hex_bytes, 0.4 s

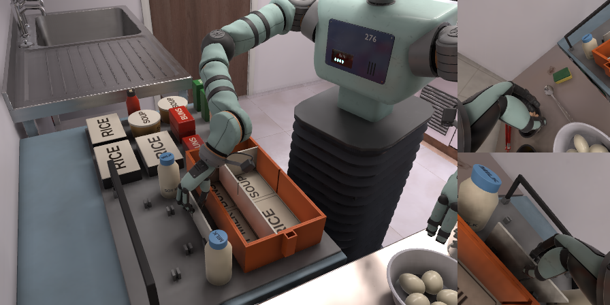R -73 574 583, 0 100 0, -88 0 -48, 7, tips 13 30 105, 18 50 105, 3 50 105. L 319 399 364, 0 100 0, 71 0 71, 19, tips 13 -23 105, 18 -55 105, 3 -56 105. Base. Camera 649, 0 59 81, 100 0 0

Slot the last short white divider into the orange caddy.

7F98007FC800800800FFF80180E8028007C98018007B8802800800800800800800C22800800800800800800800800800800800800
